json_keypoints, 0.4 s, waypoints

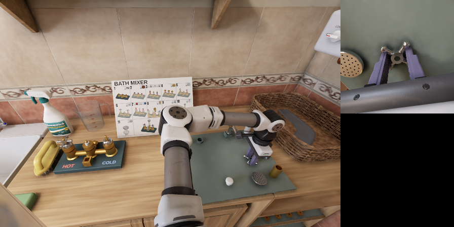R 780 -88 903, 0 0 -100, 89 46 0, 30. Base. Head 28 37. Camera 247 41 1473, 70 37 -61, 47 -88 0
{"arm": {"points": [780.0, -88.2, 1022.7, 757.8, -100.1, 902.7, 802.5, -76.7, 902.7]}, "base": [0.0, 0.0, 0.000], "head": [0.487, 0.651]}

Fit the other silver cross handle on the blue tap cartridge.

{"arm": {"points": [775.7, -78.0, 1043.6, 766.9, -82.8, 923.6, 784.9, -73.6, 923.6]}, "base": [-0.1, -0.1, 0.000]}
